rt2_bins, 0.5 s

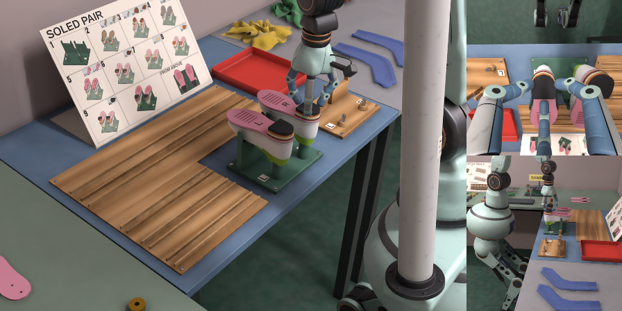R 294 -80 156, 1 0 -100, 50 87 0, 40, tips 0 -28 146, 24 14 147, -24 14 147. Base. Camera -300 861 849, 52 -60 -61, -75 -66 1

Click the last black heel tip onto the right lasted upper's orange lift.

0 128 128 128 128 129 128 228 128 133 126 122 125 125 133 125 125 128 128 128
